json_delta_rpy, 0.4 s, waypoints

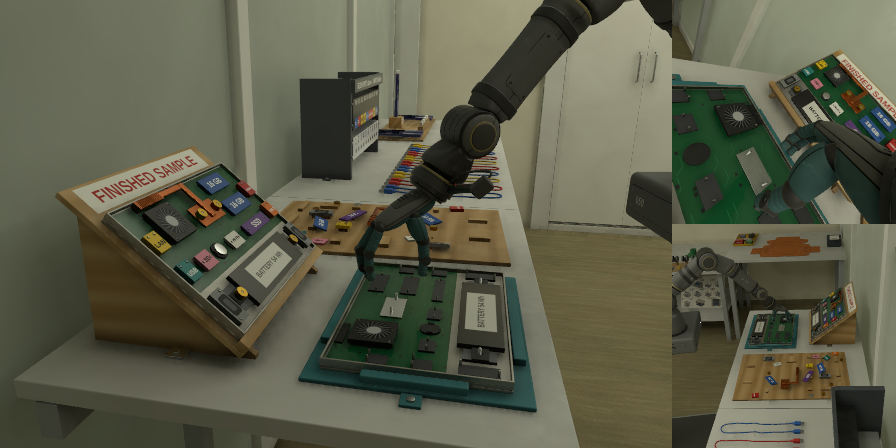R 586 153 828, -2 7 -100, 98 19 -1, 61, tips 12 2 104, 18 76 105, 4 77 105. Base. Camera 622 885 1124, 6 -95 -30, -100 -6 -1

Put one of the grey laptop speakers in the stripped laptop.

{"arm": {"position": {"x": -56.7, "y": -177.1, "z": 15.0}, "rotation": {"roll": 7.0, "pitch": 1.0, "yaw": -7.6}, "thumb": {"thumb_x": 0.0, "thumb_y": -0.3, "thumb_z": 0.0}, "index": {"index_x": 0.0, "index_y": 0.1, "index_z": -0.1}, "middle": {"middle_x": 0.0, "middle_y": -0.2, "middle_z": 0.0}}, "base": {"forward": 0.1, "left": 0.1, "turn_left": 0.0}}
